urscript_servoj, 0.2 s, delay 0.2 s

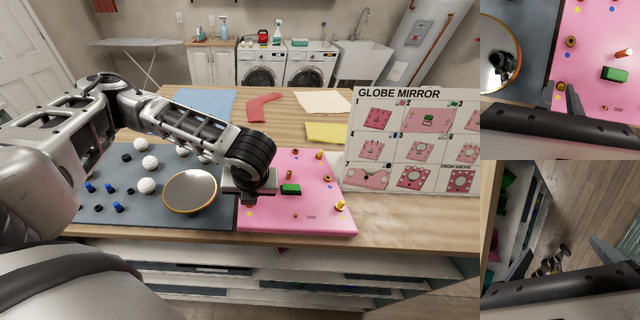R joints 124 110 -119 137 -103 95 -122, 273 -402 1016, 15 -8 -98, -50 -87 0, 110. L joints 84 42 -96 132 62 -94 116, 365 150 976, 31 15 -94, 43 -91 0, 24. Torso joints 471. Base. Head 28 43. Camera 113 39 1350, 65 34 -68, 47 -88 0
servoj([2.1706, 1.9156, -2.0744, 2.3957, -1.8027, 1.6665, -2.1217]) # right
rq_move(0) # right
servoj([1.4680, 0.7307, -1.6826, 2.3009, 1.0752, -1.6445, 2.0222]) # left
rq_move(200) # left
set_torso([0.471])
set_base([0.000, 0.000, 0.0000])
set_head([0.4888, 0.7491])

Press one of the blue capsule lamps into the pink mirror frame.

servoj([2.1706, 1.9160, -2.0749, 2.3951, -1.8033, 1.6656, -2.1226]) # right
servoj([1.5065, 1.1046, -1.6279, 2.4063, 1.1507, -1.5727, 1.7524]) # left
rq_move(184) # left
set_base([0.000, 0.000, 0.0002])
